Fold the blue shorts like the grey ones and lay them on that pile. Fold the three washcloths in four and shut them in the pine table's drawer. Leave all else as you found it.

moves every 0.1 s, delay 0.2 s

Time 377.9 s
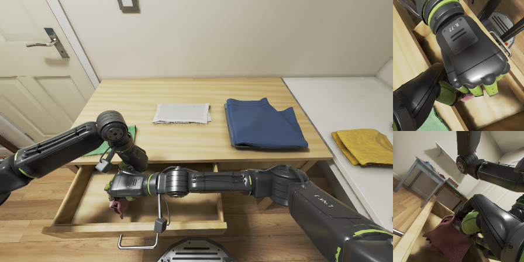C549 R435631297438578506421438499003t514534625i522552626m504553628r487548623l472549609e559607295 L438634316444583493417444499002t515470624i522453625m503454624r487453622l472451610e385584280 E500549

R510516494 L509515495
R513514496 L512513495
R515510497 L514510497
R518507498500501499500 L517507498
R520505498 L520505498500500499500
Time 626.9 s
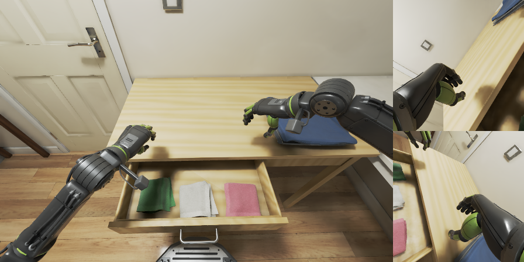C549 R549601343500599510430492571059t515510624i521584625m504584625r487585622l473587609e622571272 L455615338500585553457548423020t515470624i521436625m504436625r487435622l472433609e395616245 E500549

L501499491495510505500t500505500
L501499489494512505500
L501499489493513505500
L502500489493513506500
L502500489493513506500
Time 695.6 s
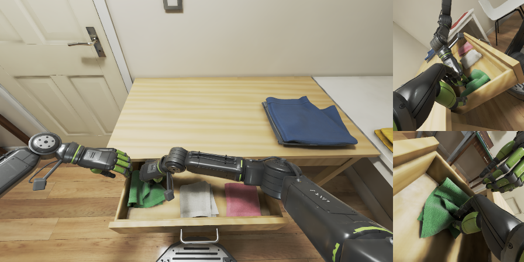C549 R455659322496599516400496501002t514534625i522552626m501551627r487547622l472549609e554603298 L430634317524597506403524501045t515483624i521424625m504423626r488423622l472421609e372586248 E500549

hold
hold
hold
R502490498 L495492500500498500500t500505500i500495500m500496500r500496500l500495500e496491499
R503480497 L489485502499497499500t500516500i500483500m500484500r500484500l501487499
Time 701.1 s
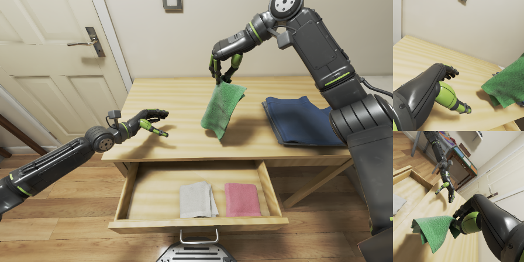C549 R517569364490599511401490500002t514534625i522552626m501551627r487547622l472549609e583560309 L468613359589544513511506401090t515506624i521401626m504401625r488400622l473402606e381591269 E500549

hold
hold
hold
hold
hold
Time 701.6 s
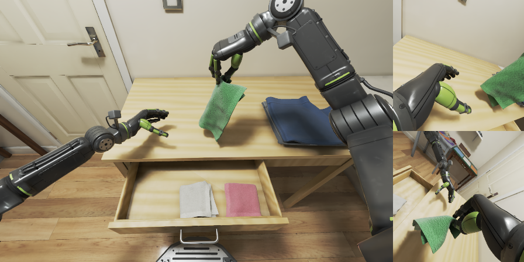C549 R517569364490599511401490500002t514534625i522552626m501551627r487547622l472549609e583560309 L468613359589544513511506401090t515506624i521401626m504401625r488400622l473402606e381591269 E500549

hold
hold
hold
hold
hold
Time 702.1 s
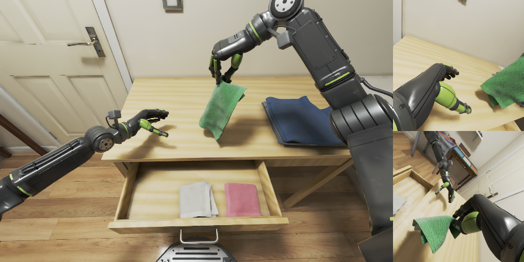C549 R517569364490599510401490500002t514534625i522552626m501551627r487547622l472549609e583560309 L468613359589544513511506401090t515506624i521401626m504401625r488400622l473402606e381591269 E500549

hold
hold
hold
hold
hold
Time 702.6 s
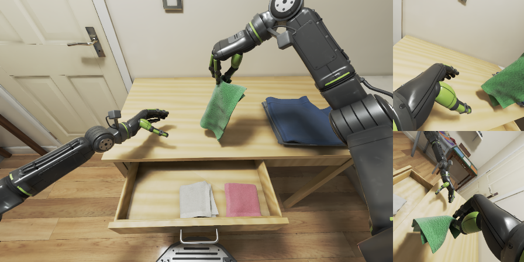C549 R517569364490599510401490500002t514534625i522552626m501551627r487547622l472549609e583560309 L468613359589544513511506401090t515506624i521401626m504401625r488400622l473402606e381591269 E500549

hold
hold
hold
R501498499500498500500 L505498501500500499500
R501498499500496500500 L510498502500501498500
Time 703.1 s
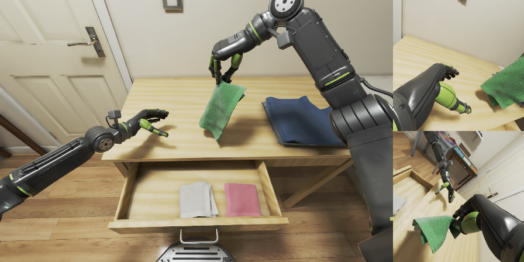C549 R517569364490599510401490500002t514534625i522552626m501551627r487547622l472549609e583560309 L468613359589544513511506401090t515506624i521401626m504401625r488400622l473402606e381591269 E500549

R501499499500495500500 L514497504499502497500
R501499499500494500500 L517497505499503496500
R501499499501493500500 L519497504499503496500
R501499499501492500500 L518498504499503497500
R501499499500492500500 L519498503499503497500
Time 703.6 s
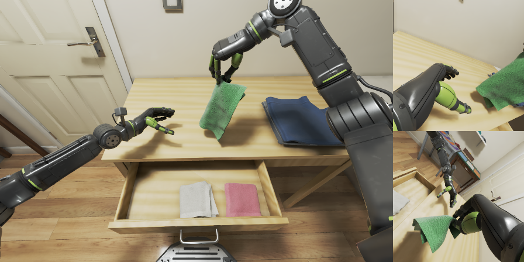C549 R517569364489599510401490490002t514535625i522553626m501551627r487547622l472549609e581560310 L475612362592539508508504400090t515506624i521401626m504401625r488400622l473402606e385592274 E500549

R501498499500493500500 L519498503499503497500
R501499499500495500500 L519498502499502497500
R500499499500496500500 L519499502499502498500
R500499499500496500500 L518500501499502499500
R501499499500497500500 L516499500499502499500
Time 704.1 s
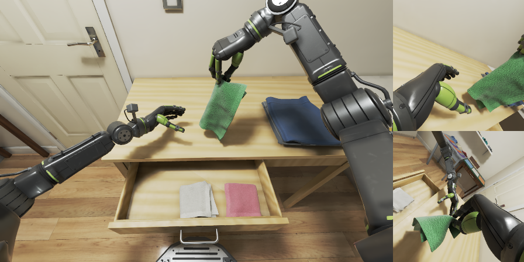C549 R517569364488599508403490479002t514535625i522553626m501551627r487547622l472549609e578558311 L484612363594534503503502400090t515506624i521401626m504401625r488400622l473402606e390594279 E500549

R501499498500498500500 L513499499500502499500
L509499500500501499500
R500498499500499500500
L501498499
hold
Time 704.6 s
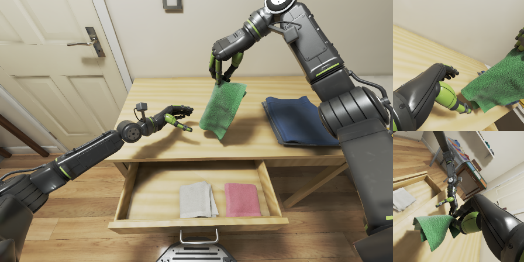C549 R517569364487599508404490475002t514535625i522553626m501551627r487547622l472549609e577558312 L491612364595532500500501400090t515506624i521401626m504401625r488400622l473402606e395596282 E500549

hold
hold
hold
R500499498
hold
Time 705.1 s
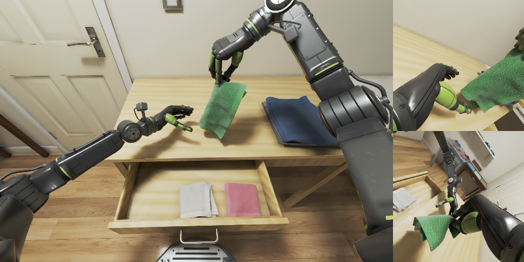C549 R517569364487599508404490475002t515535625i522553626m501551627r487547622l472549609e576557312 L491612364595532500500500400090t515506624i521401626m504401625r488400622l473402606e395596282 E500549

hold
hold
hold
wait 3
L501499499500501500500
L504501502499503500500e504495508
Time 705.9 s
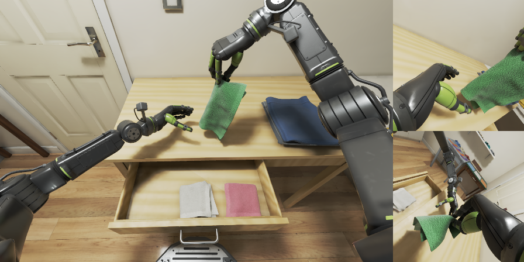C549 R517569364487599508404490475002t515535625i522553626m501551627r487547622l472549609e576558312 L491612364595532500500500400090t515506624i521401626m504401625r488400622l473402606e395596282 E500549

L507501505498506500500e508495513
L511502507497510500500e517503513
L514503507496512499500
L515503506496513499500
R501500498 L514504503496513500500
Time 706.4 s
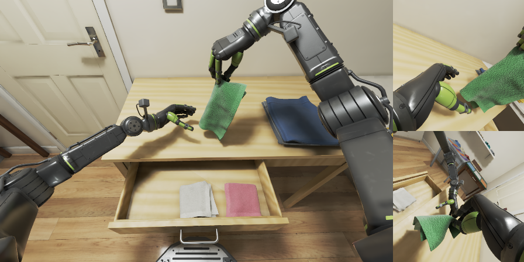C549 R517569364488599508404490475002t515535625i522553626m501551627r487547622l472549609e577558312 L494613366594532490491497400090t515506624i521401626m504401625r488400622l473402606e399596287 E500549

L514502500497510500500
L514503498498506500500
L513503497499504500500
L512503496499504500500
L509501496499503500500
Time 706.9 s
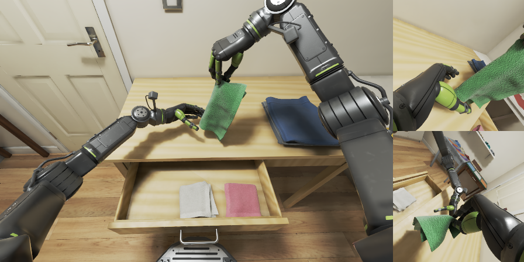C549 R517569364487599508404490475002t515535625i522553626m501551627r487547622l472549609e577558311 L501615367591529470471491405090t515506624i521401626m504401625r488400622l473402606e411599293 E500549

L507500496499502500500
L503500497
hold
hold
hold
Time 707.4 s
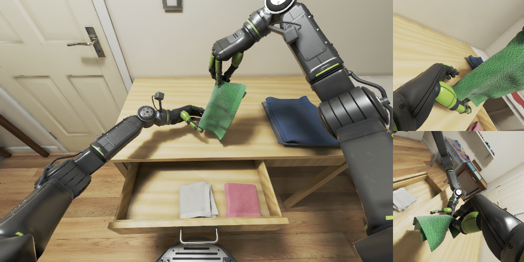C549 R517569364487599508404490475002t515535625i522553626m501551627r487547622l472549609e577558311 L506616365589529465466489406090t515506624i521401626m504401625r488400622l473402606e415599294 E500549

hold
hold
L499499499
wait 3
Lt500495500i500504500m500505500r500504500l500505502
hold
L501499498t500495500i500504500m500505500r500504500l500505502
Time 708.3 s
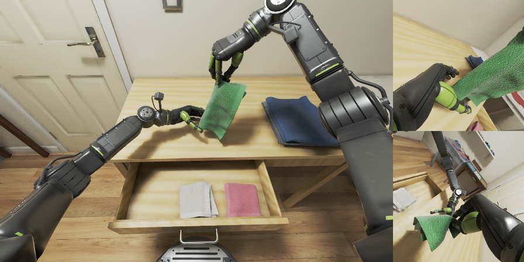C549 R517569364487599508404490475002t515535625i522553626m501551627r487547622l472549609e577558312 L505617365589529465467489406090t515506624i521401626m504401625r488400622l473402606e415599294 E500549

Lt500496500i500504500m500505500r500505500l499506501
Lt500495500m500505500l499505501
Lt500495500i500503500m500505500r500505500l499502500
Lt500496500i500503500m500505500r500505500l499498499
Lt500496500i500503500m500505500r500505500l499497498
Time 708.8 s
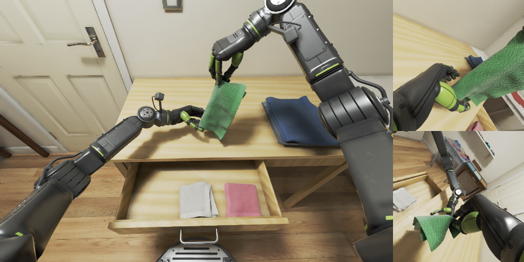C549 R517569364487599508404490475002t515535625i522553626m501551627r487547622l472549609e577558312 L506617365589529465467489406075t515498624i521408626m504409625r488407622l473416611e415600294 E500549

Lt500496500i500504500m500505500r500505500l499497498
Lt500496500m500505500r500505500l499493498
Lt500496500i500504500m500505500r500505500l499492498
Lt500496500i500504500m500505500r500505500
Lt500496500i500504500m500505500r500505500
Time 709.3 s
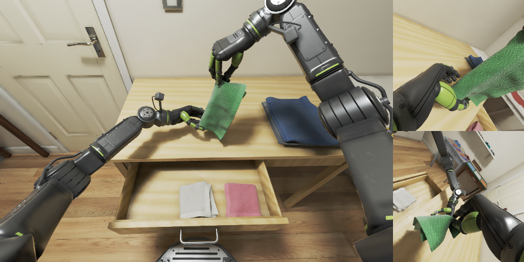C549 R517569364487599508404490475002t515535625i522553626m501551627r487547622l472549609e577558312 L506617365589529465467489406062t515492624i521413626m504417625r488415622l473417611e415600294 E500549

Lt500496500i500504500m500505500r500505500
Lt500496500i500504500m500505500r500505500
Lt500496500i500504500m500505500r500505500
Lt500496500i500505500m499505500r500505500
Lt500496500i500505500m499505500r500505500
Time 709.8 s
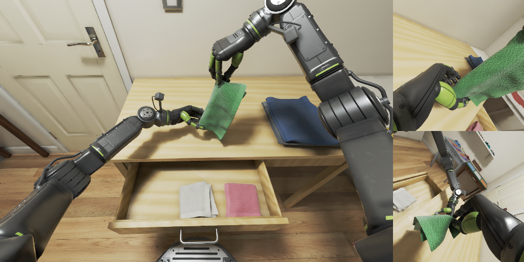C549 R517569364487599508404490475002t515535625i522553626m501551627r487547622l472549609e577558312 L506617365589529465467489406049t515486625i521419626m505425625r488423622l472410609e415600294 E500549

Lt500496500i500506500m500505500r500505500
Lt500496500i500506500m500505500r500505500
Lt500496500i500506500m500505500r500505500
Lt500496500i500506500m500505500r500505500
Lt500496500i500506500m500505500r500505500
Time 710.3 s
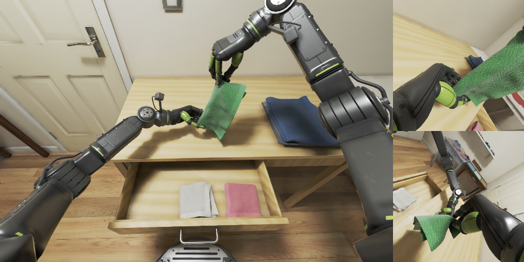C549 R517569364487599508404490475002t515535625i522553626m501551627r487547622l472549609e577558312 L506617365589529465467489406035t515480625i521427626m504433625r488431622l472410609e415600294 E500549

Lt499496500i500506500m500505500r500505500
Lt499495500i500506500m500505500r500505500
Lt500495500i500507500m500505500r500505500
Lt500495500i500507500m500505500r500505500
Lt500495500i500507500m500505500r499505500
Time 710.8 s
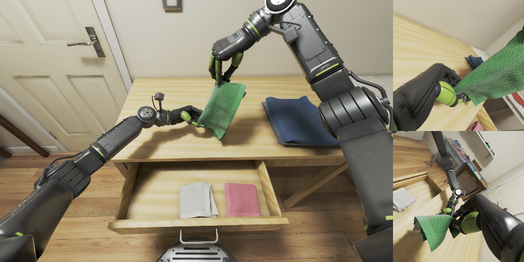C549 R517569364487599508404490475002t515535625i522553626m501551627r487547622l472549609e577558312 L506617365589529465467489406020t515474625i521437626m504441625r488439622l472410609e415600294 E500549

Lt500495500i500507500m500505500r499505500
Lt500495500i500507499m500505500r500506500
Lt500495500i500508498m500505500r500506500
Lt500494499m500505499r500506500
Lt500493499m500504499
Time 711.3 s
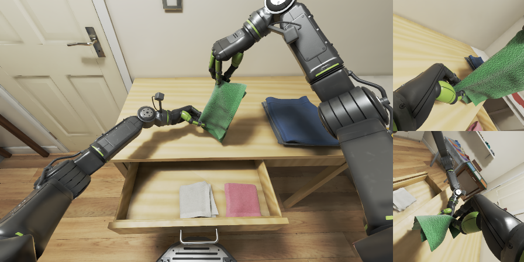C549 R517569364487599508404490475002t515535625i522553626m501551627r487547622l472549609e577558312 L506617365589529465467489406004t515467625i521447626m504448626r487447622l472410609e415600294 E500549

Lt501489497i500506498m501503498
Lt502476491i499513495m501507496l501501500
Lt504464483i498520491m501511494
L500499499t504462481i497522490m501512494l500502500
Ll500502501
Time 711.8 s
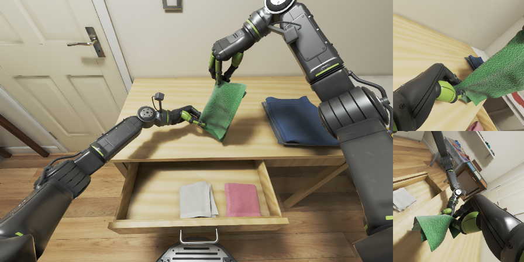C549 R517569364487599508404490475002t515535625i522553626m501551627r487547622l472549609e577558312 L506617365589529465467489406001t516465625i522449626m504450626r487453622l472410609e415600294 E500549

L501499499i498522489l500502501
hold
Lt504463481l500499500
hold
hold
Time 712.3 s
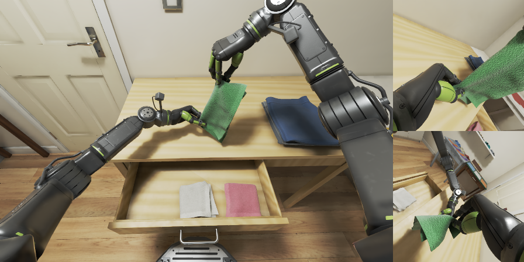C549 R517569364487599508404490475002t515535625i522553626m501551627r487547622l472549609e577558312 L506617365589529465467489406000t516464625i521449626m505452626r487453622l472413610e415600294 E500549

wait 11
R499499498500501500500 L493497498500500504500
R499500498499502500500 L485495497501500508500
R499502496499502499500 L477492497501499511500
R499503495498502499500 L474490496501499513500
R499504494498503499500 L473489494501499515500e474470503
R499505494498504500500e506503498 L475490493501499516500
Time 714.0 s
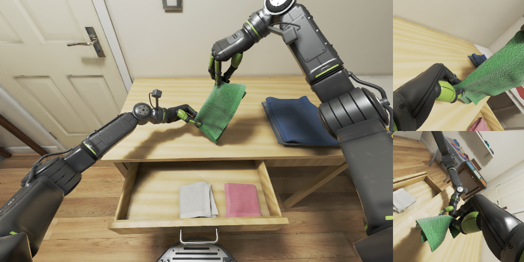C549 R517570363488599507403490477002t514535625i522553626m501551627r487547622l472549609e577558311 L500616364586538466468487406000t516464625i521448626m505452626r487453622l472412610e408595294 E500549

R499506494498503500500 L477490493501499515500
R500507493498503500500 L479490493501500515500
R499508492497504499500 L480490492501500516500
R499509490497503499500 L481490491501500516500
R499511488497503499500 L481490489501499516500
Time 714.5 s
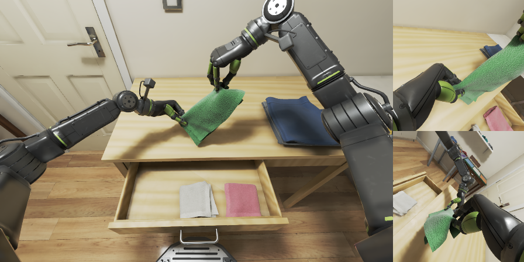C549 R516574360489599504402490483002t514535625i522553626m501551627r487547622l472549609e580561310 L486612361573561468475481405000t515464625i521448626m505452626r487453622l472412610e396580294 E500549

R500513488497503500500 L482490488501499515500
R500514487496504500500 L484490487501500515500
R499514487496504500500 L486491487501500516500
R499515488497503499500 L489492487501500516500
R500515488497503499500 L490492488501500516500
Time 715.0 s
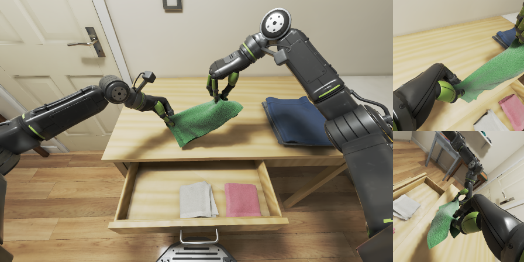C549 R515581355490600498401490490002t514535625i522553626m501551627r487547622l472549609e584567308 L475607356552580471483476404000t515464625i521448626m505452626r487453622l472412610e390569293 E500549

R500515488498503500500 L492492488501500516500
R500516488499502500500 L493492488501500516500
R500517487499502500500 L494493488500500516500e508483509
R499517488499503500500 L495493488500500515500
R500516489 L496494489501500514500
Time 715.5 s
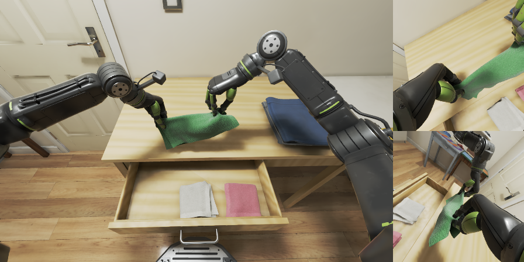C549 R515590349491599494400491496002t514535625i522553626m501551627r487547622l472549609e588574304 L469604350527593473491475404000t515463624i521448626m505452626r487453622l472412610e391561295 E500549

R500515490499502499500t506540480 L497495490501500513500
R500512492 L499495492500500511500
R501508494500501500500 L499497494500500508500
R501504497 L499498496
hold
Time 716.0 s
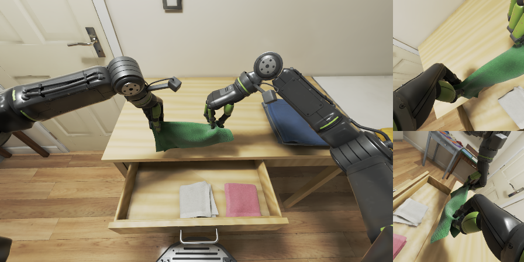C549 R514598343491599493400491500002t514535625i522553626m501551627r487547622l472549609e591579300 L466602345503597474498474403000t515463624i521449626m505451626r487453622l472412610e395555300 E500549

L499499499
hold
hold
hold
hold
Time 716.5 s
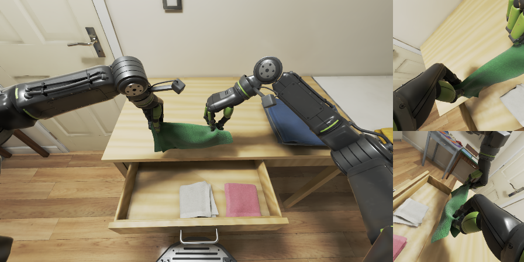C549 R514600343490599493400491501002t514535625i522553626m501551627r487547622l472549609e592580300 L466602344500597474499474403000t515463624i521448626m505451626r487453622l472412610e396554300 E500549

R502502497500500499500 L500503496
R502507494500500498500 L499508492499500500500
R503511493 L499513491497500500500
R503514495500500498500 L499517492497500499500
R502517499500500497500e502502498 L499519496497500499500
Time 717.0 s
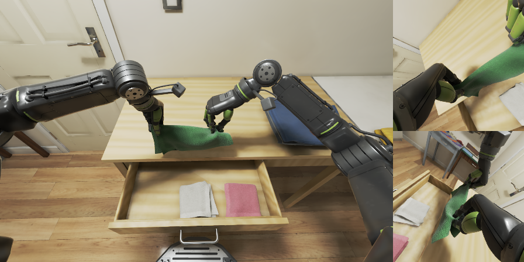C549 R514602341492599493400492501002t514535625i522553627m501551627r487547622l472549609e593581299 L466604342499596473499473404000t515463624i521449626m505451626r487453622l472412610e396555300 E500549

R502517503500500497500 L499520501496500500500
R502516508500500496500 L499519506495500500500
R502515512500500496500 L499517508495500500500
R502513515501500496500 L499513511496500500500
R502510516502500496500 L499510514496500500500
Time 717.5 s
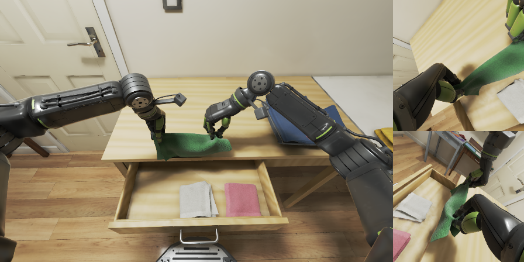C549 R514612343497600492400497501002t514535625i522553627m501551627r487547622l472549609e591583299 L466615343499594465499465406000t515463624i521449626m505451626r487453622l472412610e397560301 E500549

R502508518502500496500 L499509516496500500500
R502507519501500495500 L499508517496500499500e511501507
R502508519501500495500 L499507517496500499500
R502508519501500495500 L499507517496500500500
R503508519502500495500 L499509517496500500500
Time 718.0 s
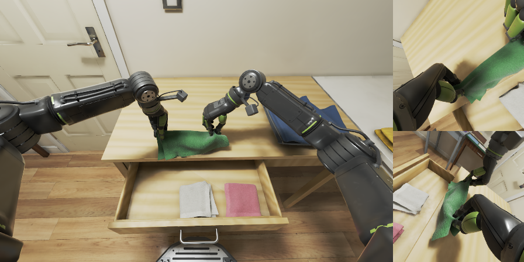C549 R514616352503600494400503501002t514535625i522553627m501551627r487547622l472549609e586582302 L466619350500591459499459409000t515463624i521449626m505451626r487453622l472412610e402562304 E500549

R503509518502500495500 L499509516496500500500
R502509518501500494500 L499509516497500500500
R502509518501500494500i496474488 L499509516497500500500
R502509517501499494500 L498509516496500499500
R502509517501499494500 L499509516496500499500
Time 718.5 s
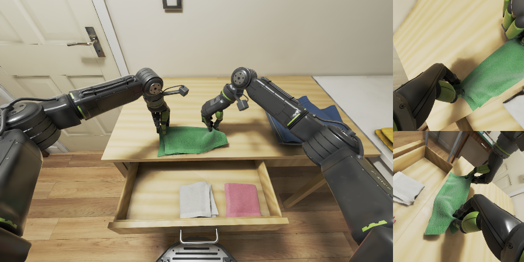C549 R514622362511599495401511501000t514538624i522555627m502549626r487547622l472549609e578580306 L466624359499588452499452412000t515463624i521449626m505451626r487453622l472412610e409563307 E500549

R502509516501500494500 L499509514497500500500
R503508514501500495500 L499508512497500500500
R503506511501500496500 L498506510498500500500
R503504508501500496500 L498504507499500500500
hold
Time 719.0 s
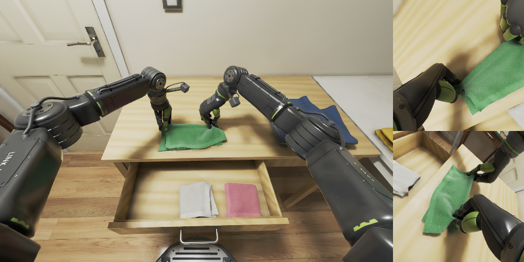C549 R514627370519598496402519501000t514538624i523555627m502549626r487547622l472549609e567577310 L467628367499584446499446416000t515464625i521449626m505451626r487453622l472412610e419566311 E500549

hold
hold
hold
R500499499500500500500 L500499499
hold
hold
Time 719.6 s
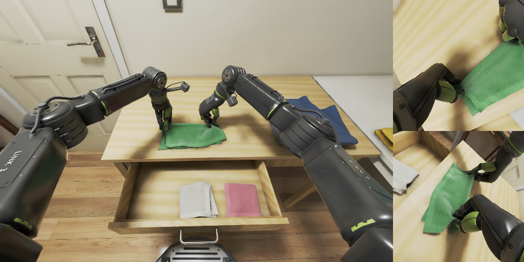C549 R514627372521598496402521501000t514538624i523555627m502549626r487547622l472549609e564576311 L467629368499584446499446416000t515464625i521449626m505451626r487453622l472412610e422566311 E500549

hold
R500499498500500500500 L500499499500500500500
hold
R501498499 L500499499
hold
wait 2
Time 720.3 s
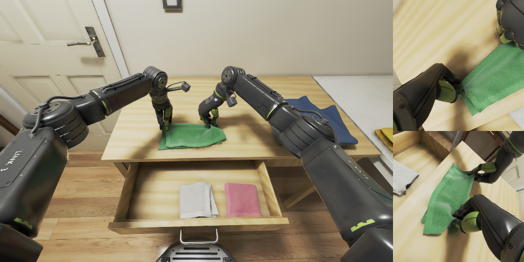C549 R514628371520598496402520501000t514538624i523555627m502549626r487547622l472549609e564576311 L467629368499584446499446416000t515464625i521449626m505452626r487453622l472412610e422566312 E500549

R501499499t505537481
R503499499t504529486i497481492m503494496r500505501l498505501 L498500499t503471486i498515493m500505496r500495501
R504499500501500499500t502505497i498502499m501511500r499519502l497518502 L497501500t501495497i500494500m499487500r497480503
R505499500t500479501i499519500m501528500r498528501l499531501 L497500500t500520500i502475500m500475501r497469501l501502500
R503499500500500499500t500470501i499522499m501528500r501525499 L498499499t500527500i504473499m500472500r499470500l502507501
R501499499t500471500i499519498m502518499r502514498l502515499 Lt499528500i502478498r501487498l502505500
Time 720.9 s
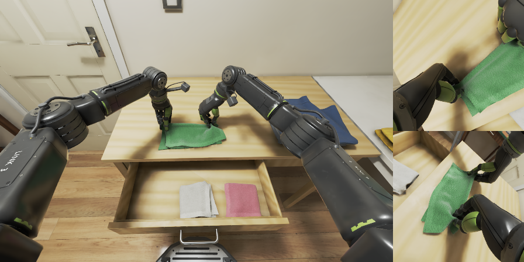C549 R514627372521598496402521501001t515539624i523558627m503553626r487554623l470556611e564576311 L467629368499584446499446416000t515462624i517445626m504449625r487446623l472412610e422566312 E500549

Rt500488499i499512498m501509499r502510498l502508498 Lt500512500i501490499m500489499r501496498l500498499
Ri500505499 Li500497500r502497498
Rt500501500i500502500
Lt500499500
Ll499496498
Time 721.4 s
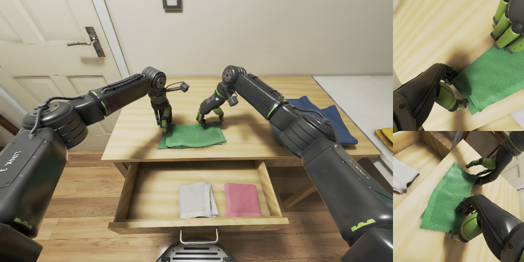C549 R515628372521598496402522501057t515510624i521582625m504582626r488582621l472584610e564576311 L466629368499584446499446416057t515490624i521417625m504419625r487420622l474420611e422567311 E500549

hold
L500499499
hold
R500498499 L500498499
R501497499
L499498500
R501498498 L499498500
R500498498
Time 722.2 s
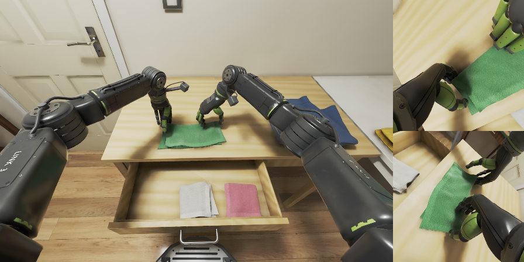C549 R515627372521598496402522501057t515511624i521583626m504582626r488583621l472585609e564576311 L466629368499584446499446416056t515489624i521418625m504418625r488417621l473419611e422566311 E500549

R501497498 L498498499
R501497499500500499500 L495498500501499500500
R501496499 L490497500
R501496498500499499500 L487497500501500500500
R502495498 L485497501501500500500
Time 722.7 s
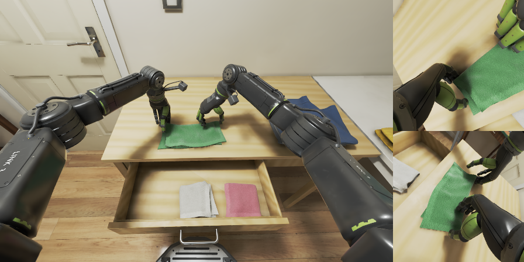C549 R515626372522597496403522501057t515511624i521583626m504582626r488583621l472585609e564575311 L464629369500584446499446416056t515489624i521418625m504418625r488417621l473419611e421566311 E500549

R502495499500500499500 L485497501
R501494499500500499500 L488496500501500500500
R501494498500500499500 L490495499502500500500
R501493498501500500500 L493493498504502499500
R501491498501500502500 L496491497506505498500
